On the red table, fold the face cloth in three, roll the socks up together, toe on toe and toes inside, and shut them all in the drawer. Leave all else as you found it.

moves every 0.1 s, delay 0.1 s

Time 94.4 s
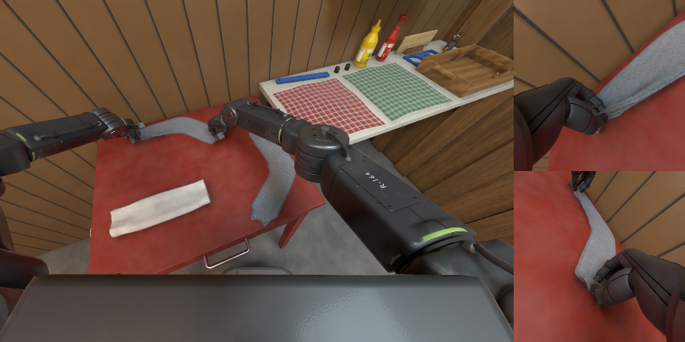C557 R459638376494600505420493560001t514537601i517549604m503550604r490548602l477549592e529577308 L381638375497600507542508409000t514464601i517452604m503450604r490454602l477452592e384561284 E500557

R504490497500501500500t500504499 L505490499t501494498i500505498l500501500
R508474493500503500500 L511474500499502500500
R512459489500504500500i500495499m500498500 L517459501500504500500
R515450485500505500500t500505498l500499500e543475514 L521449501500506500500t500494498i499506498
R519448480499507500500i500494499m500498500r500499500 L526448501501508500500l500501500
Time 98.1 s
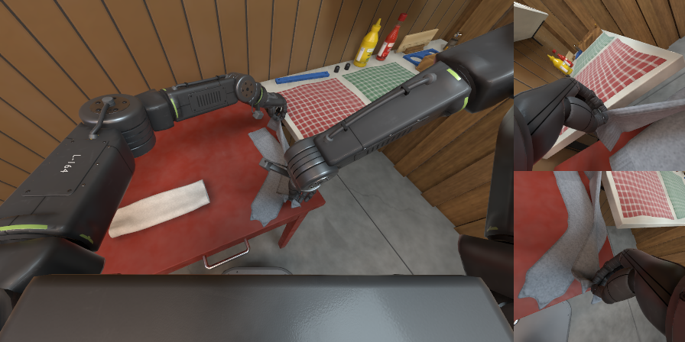C557 R519618302483594470548534581000t513537602i517548605m503547604r490543602l477545592e576526304 L514618377518598510413520455000t514463602i517452605m504452604r490456602l477455592e434565312 E500557

R464533495512500494500e428528520 L466532496
R467533495513500494500e427528513 L469533497
R469532495513500493500e429528507 L471533497
R476525496511500495500t501506498i500494498m501499500r500502500l500501500e447524503 L477525498t500495498i500506498m500502500r500499500l500499500
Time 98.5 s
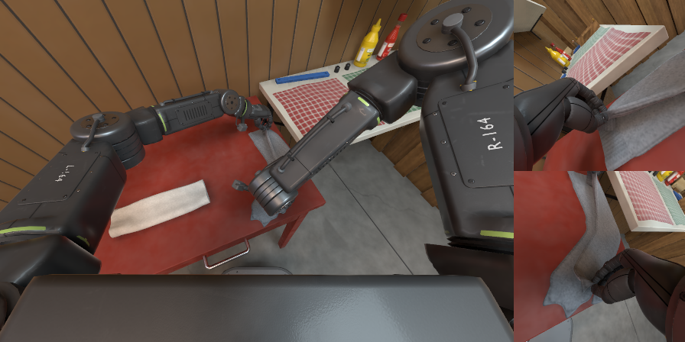C557 R508629301490598482550521584000t513537602i517548605m503547604r490543602l477545592e554535312 L503628376518598510413521455000t514463602i517452605m504452604r490456602l477455592e426572309 E500557

Rt501500500i500497499m501501500r500504500l500503500e471518501 L486515498t500501500i500503499m499500500r500496500l500496500
R494505498t500489502i500505500m500507501r500512500l500507500 L494505498t499512502i500494500m499493501r500491500l500492500
Rt500483502i500510500m500512501r500515500l500511500 Lt499517502i500489500m500489500r500487500l500488500
Rt499483501i500511500r500511500l500512500 Lt499515501m500490500
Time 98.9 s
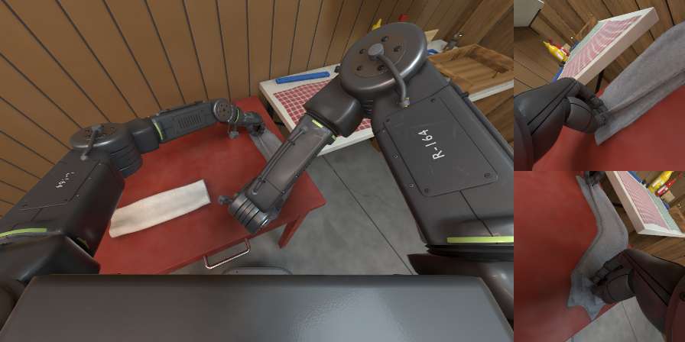C557 R502635301494599491551510586002t513534603i518549605m504549605r490548602l477548592e541541312 L498635376518598510413521455003t513467603i518451605m503450605r490452602l477451592e424576307 E500557

R500499499t500491500i500506500l500509500 L501498499t500508500m500495500r500493500l500492500
Rt500497500 Lt500502500
hold
Rt500501500
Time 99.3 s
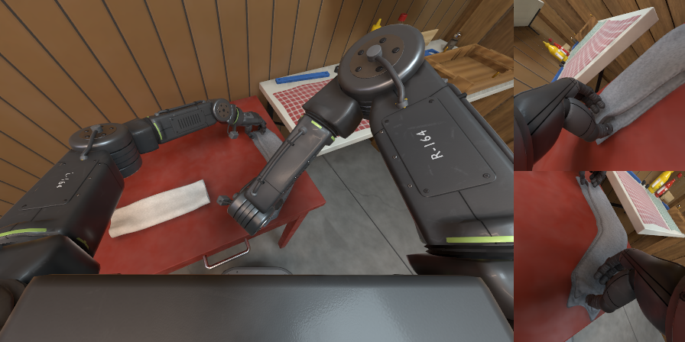C557 R502635300494599492551510586027t513519604i518559605m504559606r490559602l477561592e541541313 L498634376518598510413520455027t513481604i518441605m503441605r490441602l477439592e424576307 E500557

hold
R501499499t500499500i500502501m500501500r500502500l500502500 Lt500501500i500499500m500498500r500498500l500499500
R501491499 L500488498t500502500l500498500
R501480499i500501500m500501500e505481497 L500474498i500499500
R507473503499497500500t500498500i500501500m500502500r500502500l500501500e512468494 L502465493500498501500t500502500i500498500m500499500r500499500
R515473509497493500500e525463492 L504465486499495502500r500499500e489466503
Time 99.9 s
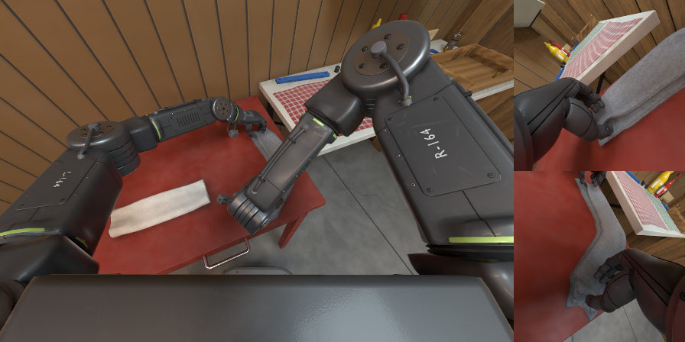C557 R502632300494599491551510586029t513519604i518561606m504560606r490561602l477563592e542539312 L498632376518598510413520455030t512482604i518440605m503439605r490439602l477437592e423575307 E500557

R527477518495487501500i500501500r500501500e545465491 L506472476497492504500e488459504
R537483526493482502500e562469488 L508480467496489505500
R545487530491479503500e578478484 L510487461495486506500
R548489532491477503500l500501500e591493479 L511490457494485506500m500499500l500499500
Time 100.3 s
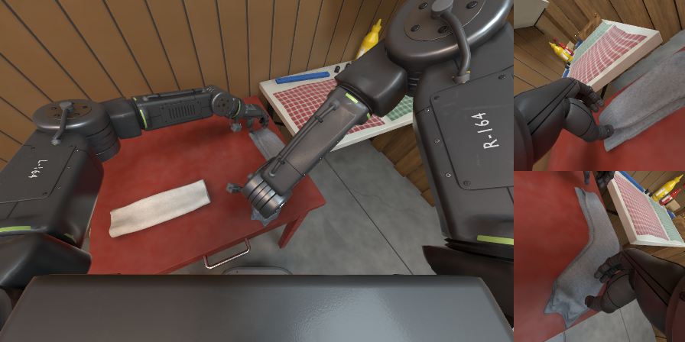C557 R509625305495599486541515590032t513517604i518561605m504562606r490562602l477563592e553528310 L499622371514599509416517448032t512483604i518438605m503439605r490438602l477437592e419563309 E500557

R550489530492477503500e596507473 L510492453494484506500
R552490528495476502500t500499500i500501500m500501500r500501500l500501500e594516466 L509494449494484506500t500502500i500499500m500498500r500498500l500498500
R554490523499476501500l500501500e589521459 L506498443495484505500
R555490518503476501500e583526451 L504502437495484504500i500498500
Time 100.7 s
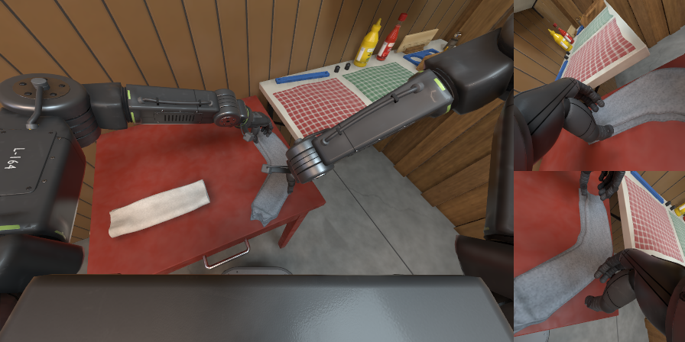C557 R523621315496597476517525595032t513517604i518562605m504562606r490562602l477564592e581527302 L501620356506600505425508434033t512483604i518438605m503438605r490438602l476436592e417553309 E500557

R556491513505477501500t500498500i500501500m500501500r500501500l500502500e578530443 L502505432495484504500t500502500i500498500m500498500r500498500l500498500
R556491511507477501500t500499500l500501500e569533437 L501506428496484503500m500499500
R557491509508477501500t500498500i500502500m500502500r500502500l500502500e562535430 L500507427496483503500t500503500i500498500m500498500r500497500l500497500
R557490509509477501500t500499500i500501500m500501500r500501500l500501500e551535428 L500508426495483503500t500501500r500499500l500499500
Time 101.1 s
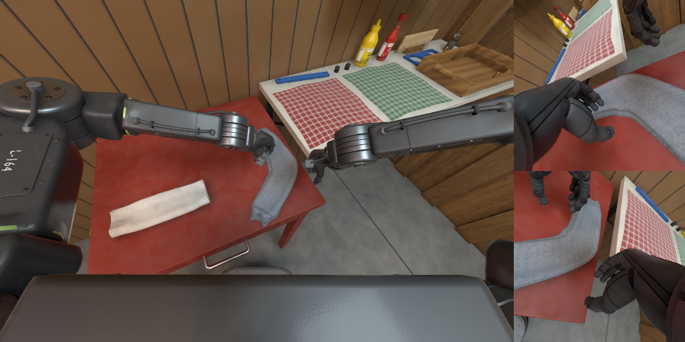C557 R541619321500598479491521597035t512516604i518563605m504563606r490563602l476566592e607536286 L502621336501600501437501422037t512485604i518436605m503436605r489435602l476434592e415555308 E500557

R557490509509477501500t500498500i500502500m500502500r500502500l500502500e541536428 L500509425495484503500t500503500i500497500m500497500r500497500l500497500e521511507
R557490510509477500500e531534433 L500509425495484503500r500498500e533501511
R545492507507482500500 L499507441496487503500e532494511
R529495504 L498504464e525493507
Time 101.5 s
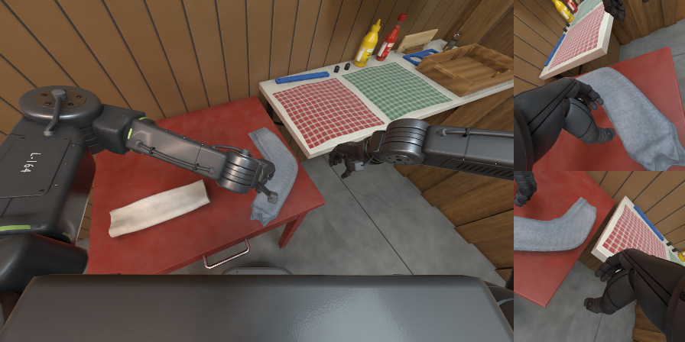C557 R559616325503599488467512593039t512514604i518565605m504565606r490565602l476567592e622547263 L503624313499600496452496412043t512488604i518433605m503433605r489432602l476431592e420559310 E500557

hold
R503499501501498499500
hold
hold
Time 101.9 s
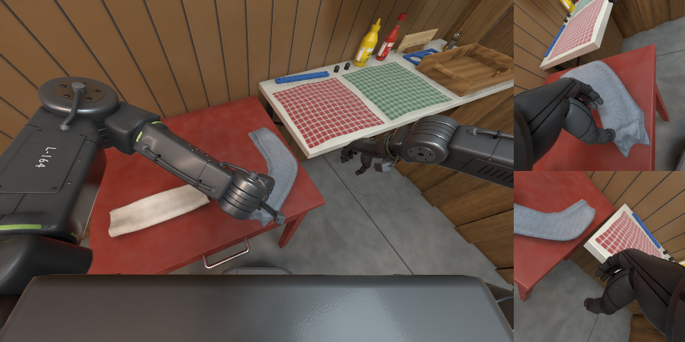C557 R566614326504600492458509590039t512514604i518565605m503566606r490566602l476568592e624551256 L502625304498600494458494409044t512489604i518433605m503432605r489432602l476430592e425557312 E500557

hold
hold
hold
R498499498 L498500499
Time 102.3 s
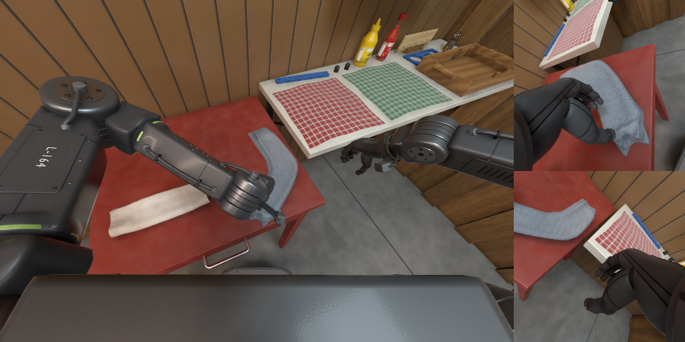C557 R566614326504600492458509590039t512514604i518565605m503566606r490566602l476568592e624551256 L502625304497600494458493409044t512489604i518433605m503432605r489432602l476430592e426557312 E500557

hold
hold
L499500499
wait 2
L498502484506500497500e514491503
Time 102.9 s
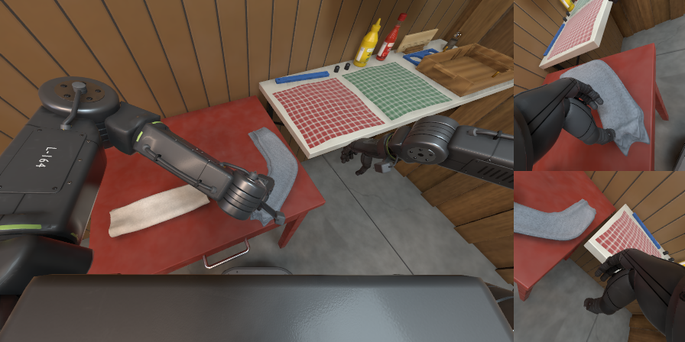C557 R566614326504600492458509590039t512514604i518565605m503566606r490566602l476568592e624551255 L502625304497600494458493409044t512489604i518433605m503432605r489432602l476430592e425557312 E500557

L497504470511500495500e545466507
L496509464513500494500e574447506
L495513470512500495500e589442500
L495519483508500497500e572464496
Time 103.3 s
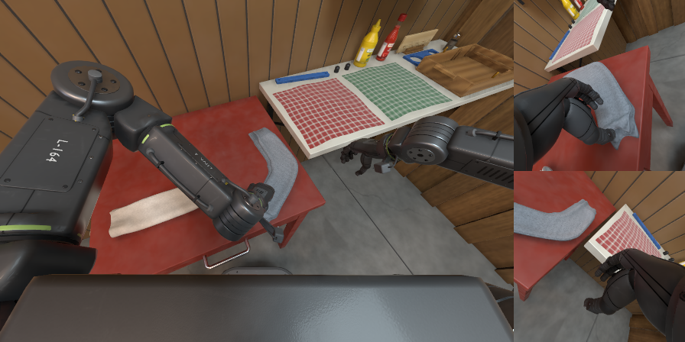C557 R566615326504600492458509590039t512514604i518565605m503566606r490566602l476568592e625551255 L502626298501600503458503409044t512489604i518433605m503432605r489432602l476430592e436550314 E500557

L496523494e544490497
L498526501
L499526503t501498500i500502500m500502500r500502500l501502500
L500519503t501495500m500501500e500519502
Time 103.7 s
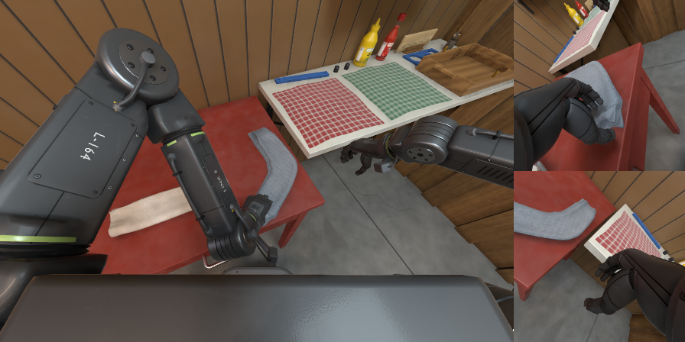C557 R566614326504600492458509590039t512514604i518565605m503566606r490566602l476568592e624551256 L501633294504599510459510410044t512489604i518433605m503432605r489432602l476430592e453543313 E500557

L501511501t500497500m500502500r500502500e495513503
L501504501m500501500r500506500l500506500e492510502
L501503502t501494500i500503500m500502500
R499500500 Lt502489499i500506500m500503500
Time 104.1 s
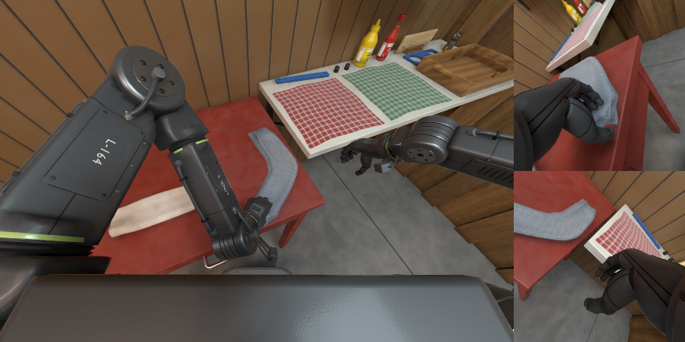C557 R566615326504600492458509590039t512514604i518565605m503566606r490566602l476568592e624551256 L502637295504599509459510410040t512486604i518434605m503434605r490435602l477434592e453548314 E500557

L500503503r500502500l500502500e494507501
L501503503t502485498i500506499m500504499r500502500l500502500
L501503503t501491498m500504499r500504500l500504500
L500502502t501490498i500506499m500505499r500504500l500504500
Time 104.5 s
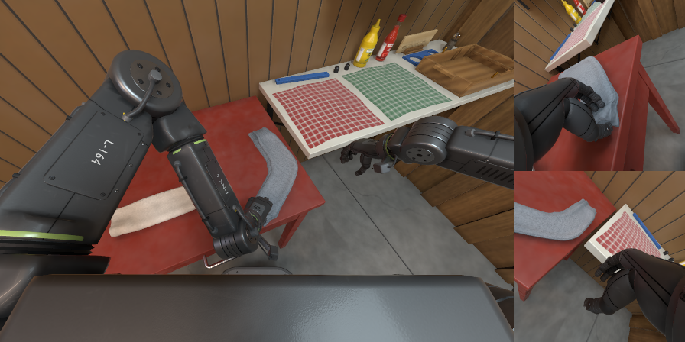C557 R566615326504600492458509590039t512514604i518565605m503566606r490566602l476568592e624551256 L502638296504600509459510410026t513477603i518440605m503438605r490440602l477438592e452549314 E500557

L500501502t500493498i500506499r500503500l500504500
L500501501t500494499m500503500r500503500e496502501
L500501501t500496499i499505499m500503500r500503500l500503500e492507501
L500502501e491506502
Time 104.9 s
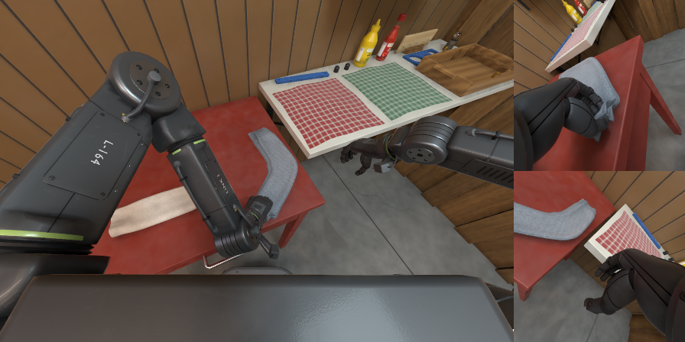C557 R566615326504600492458509590039t512514604i518565605m503566606r490566602l476568592e624551256 L502638297504599510459511410011t514468601i518445604m503443604r490444602l477443592e451549314 E500557

L500502501t500497500i500504500m500503501r500502500l500503500e495504501
Li500504500r500502500
Lt500497499m500502500r500502500l500502500
L499502499t501496499i500504500m500503500r500503500l500503500
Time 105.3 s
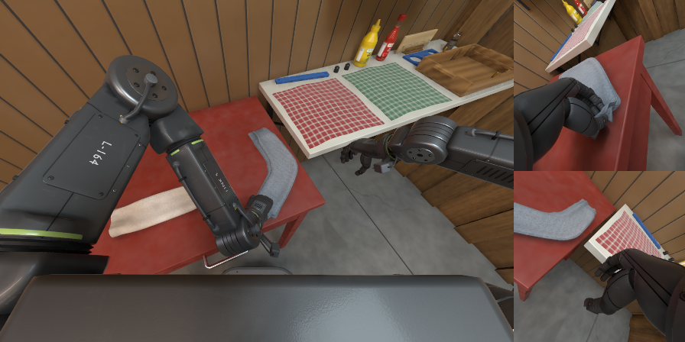C557 R566615326504600492458509590039t512514604i518565605m503566606r490566602l476568592e624551256 L503638298504599510459511410005t513465601i517449604m503446604r490448602l477446592e449551314 E500557

Li500504499
L499499499499500500500i500504499r500502500
L500488501497500501500t501496499i500505499m500503500r500502500l500502500
L501474504495500502500e490469498
L504466512492500504500t501495499r500502500
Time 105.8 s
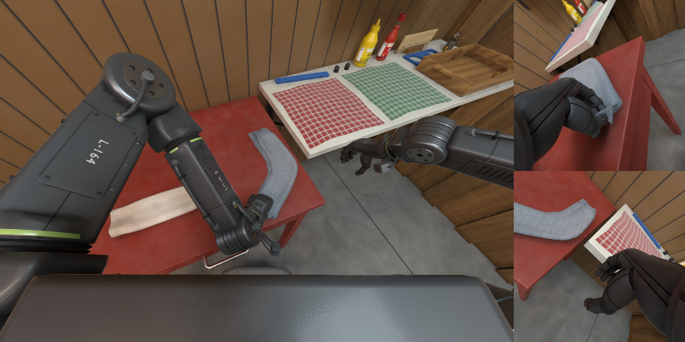C557 R566615326504600492458509590039t512514604i518565605m503566606r490566602l476568592e624551256 L503636298504600508459509409002t513464601i518450604m503449604r490451602l477450592e449550314 E500557

L508466519488500505500i500505498m500502499r500502500l500501500e479459494
L511477524484500507500t501494498m500503499l500501500e478473495
L512489525481500508500i499506499l500502500e480489498
L512500526479500509500r500501500e488504500
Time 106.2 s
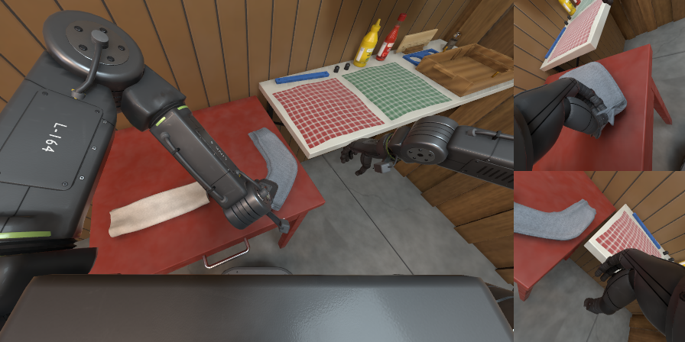C557 R566615326504600492458509590039t512514604i518565605m503566606r490566602l476568592e624551256 L505627304497600495459494409001t514464602i518450604m503450604r490453602l477451592e443538313 E500557

L512508526478500509500e493515503
L512516526477500509500t501493498i500507498m501503500r500501500l500501500e500525504
L512519525478500508500r500501500e503534505
L509516519484500506500t501493498i500506498r500501500e504531503
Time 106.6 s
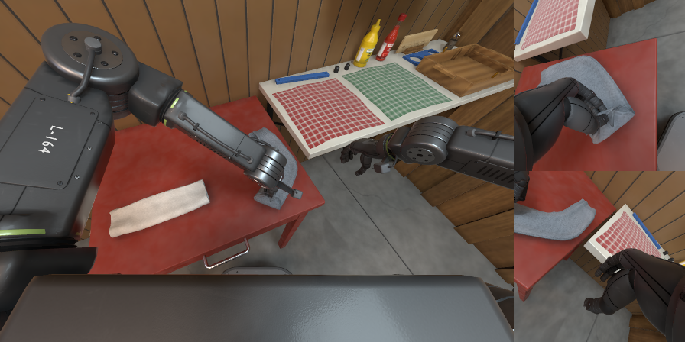C557 R566615326504600492458509590039t512514604i518565605m503566606r490566602l476568592e624551256 L509631312486595472461468413001t513465603i518451605m503451604r490454602l476453592e441541313 E500557

Re500501501 L506509512t500494498i500505498r500501500l500501500e501523502
L503503507t500498499i500503499m500501500r500499500l500499500
L501500504t499503501i500500499m500498500r500495500l500495500
L501499504t499512501i500493500m500493500r500490500l500492500
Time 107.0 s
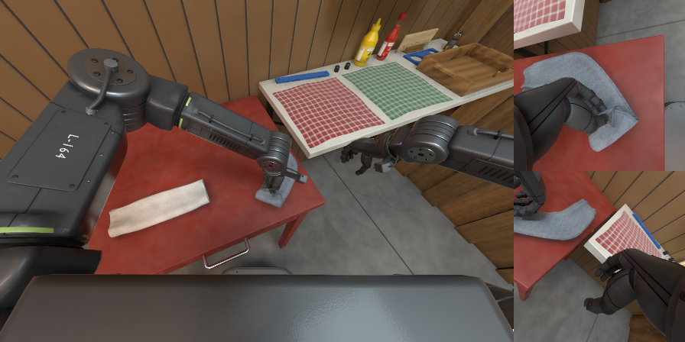C557 R566614326504600492458509590039t512514604i518565605m503566606r490566602l476568592e624551255 L511633316482590461463457418002t513465603i518451605m504451605r490454602l476453592e441548314 E500557

L501499503t499508501i500497500m500497500r500494500l500494500
L501499503t500511501i500492501m500493501r500492500l500493500
L501498503501500499500t500504500i500497500m500497500r500497500
L500492501505500497500t500508500i500493500m500493500r500492500l501492500
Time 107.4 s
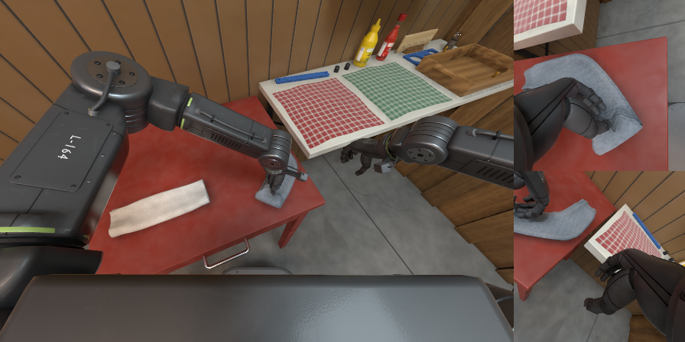C557 R566615326504600492458509590039t512514604i518565605m503566606r490566602l476568592e624551255 L511633317482591461463458418019t512477604i518445605m504445605r490445602l476444592e442549314 E500557

L499485500510500495500t500502500i500498500m500498500r500498500l501497500
L499480498514500493500t500506500i500494500m500494500r500494500l500494500
L499478497516500493500t500502500i500498500m500498500r500498500l500497500
L498477497517500492500t500507500i500493500m500493500r500493500l500493500
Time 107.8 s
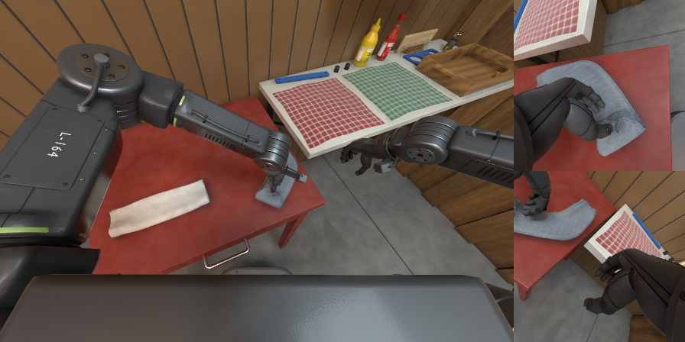C557 R566615326504600492458509590039t512514604i518565605m503566606r490566602l476568592e624551255 L512629318487595471461468414030t512482604i518439605m504439605r490439602l477437592e440547314 E500557

L498478497516500493500t500507500i500494500m500494500r500494500l500494500
L499484497512500494500
hold
hold
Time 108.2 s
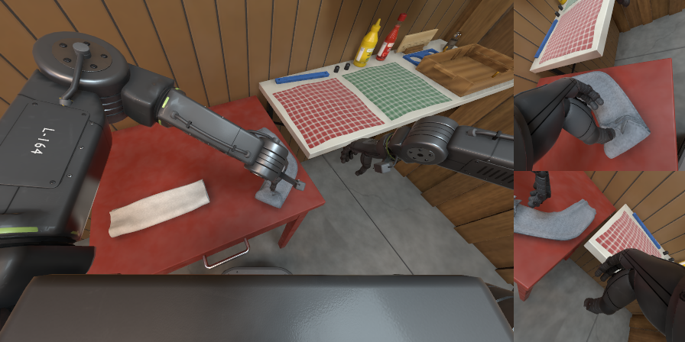C557 R566615326504600492458509590039t512514604i518565605m503566606r490566602l476568592e624551256 L512623317494599487459485410043t512489604i518433605m504433605r489433602l477431592e437543313 E500557

hold
L499499499
hold
hold
hold
L498500499
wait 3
L494501491507500498500
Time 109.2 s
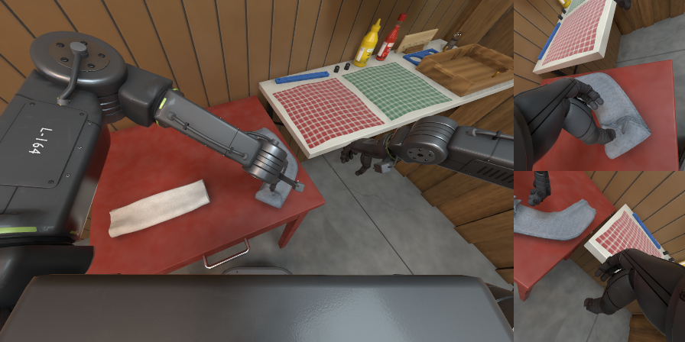C557 R566615326504600492458509590039t512514604i518565605m503566606r490566602l476568592e624551256 L511623317495599488459487410044t512489604i518433605m504433605r489432602l477431592e436543313 E500557

L490503482514500495500t500499500
L487505475520500492500e498513502
L487505472522500490500e504518502
L490507472521500490500e525503502
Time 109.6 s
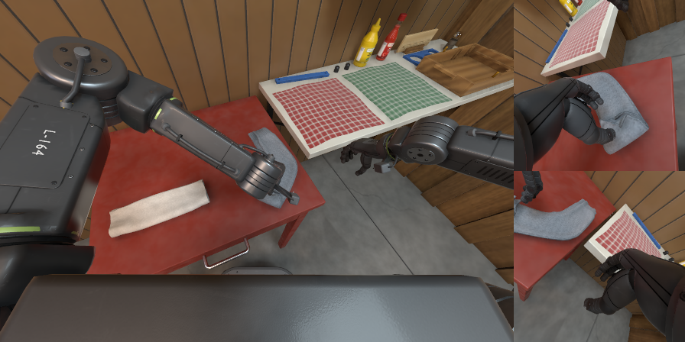C557 R566615326504600492458509590039t512514604i518565605m503566606r490566602l476568592e624551255 L509624314499600500459499409043t512489604i518433605m504433605r489432602l477431592e435545313 E500557

L492510475519500490500e560474497
L494516483514500493500e577463492
L495521492509500495500e577469487
L497526499505500498500e555491490
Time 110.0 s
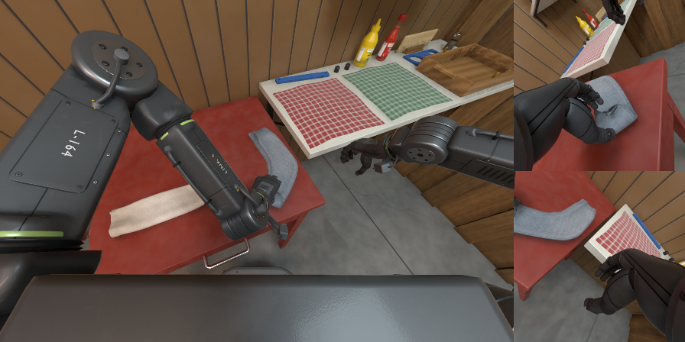C557 R566615326504600492458509590039t512514604i518565605m503566606r490566602l476568592e625551255 L507627307509597521460523411043t512488604i518433605m504433605r489432602l477431592e449541313 E500557

L498527503t500498500i500503500m500503500r500503500l500501500
L499521504t500496500i500502500m500501500l500503500
L500513503t500498500m500502500r500502500l500501500e499513503
L500506502t500499500i500501500r500505500l500505500e493512503
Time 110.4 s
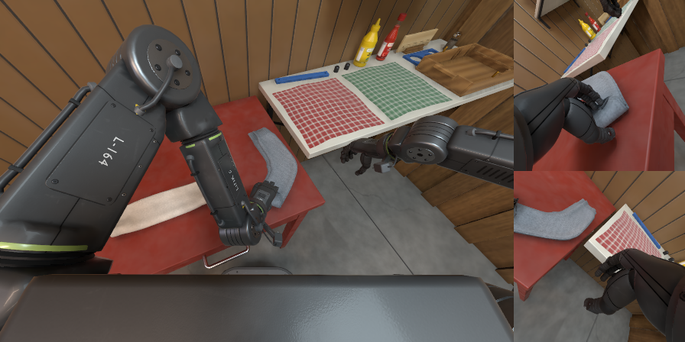C557 R566615326504600492458509590039t512514604i518565605m503566606r490566602l476568592e624551256 L507635307511596525460527412040t512487604i518435605m504434605r490434602l477432592e462541311 E500557

L501502502t501494500i500504500m500502500r500505500l500506500e489509504
L501502503t501489498i499506499m500503499e488509504
L501502504m500503499r500503500l500503500e487509504
L501501504t501489498i500506499m500505499r500504500l500503500e487511503
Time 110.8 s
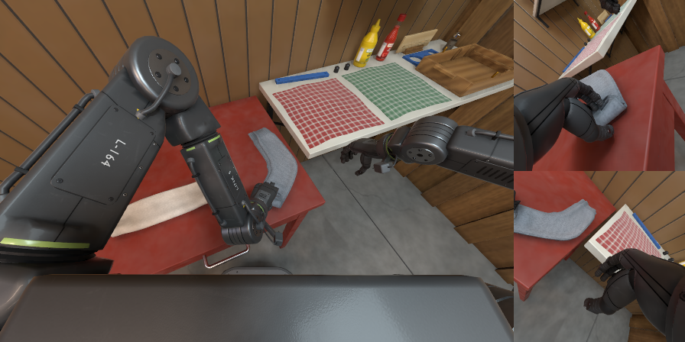C557 R566615326504600492458509590039t512514604i518565605m503566606r490566602l476568592e624551256 L507636309511596525460527412031t513481604i518438605m504436605r490439602l477438592e460544313 E500557

L500501503t501491499i500506500l500503500e487510503
L500501502t500493499i500506500m500504500r500503500l500503500e488509503
L501501502t500494499i500505500m500505500r500503500l500504500e490509502
L501501503t500495499i500505499m500505500r500504500l500504500e490508502
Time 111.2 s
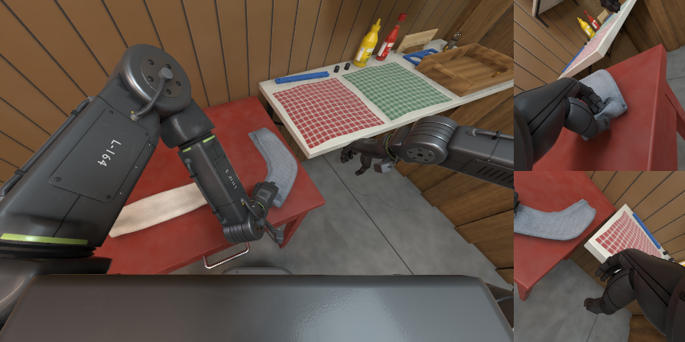C557 R566615326504600492458509590039t512514604i518565605m503566606r490566602l476568592e624551256 L508637310511596525460527412015t514470602i517444604m504441604r490443602l477441592e456547313 E500557

L501501503t500495499i500506499m500505500r500504500l500504500e489509502
L500501503t500495499r500504500l500504500e488509502
L500501502t500495498i500505499m500504499r500503500e490510501
Lt500494498i500505499r500503500l500503500e491508501
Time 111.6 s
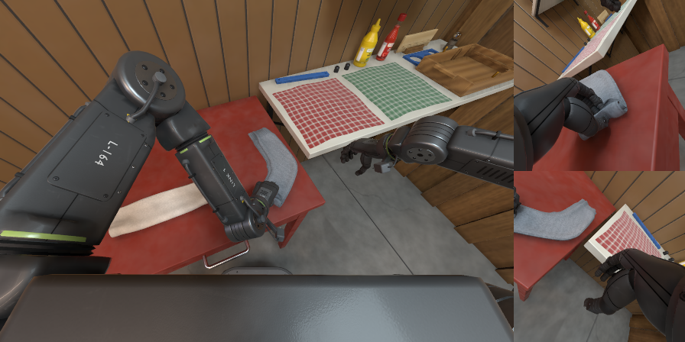C557 R566615326504600492458509590039t512514604i518565605m503566606r490566602l476568592e624551256 L508637311511596525460527412008t513467602i518448604m504446604r490448602l476446592e452549314 E500557

Li500505499
Lm500503500
Li499505499r500502500l501501500
Lt501493498
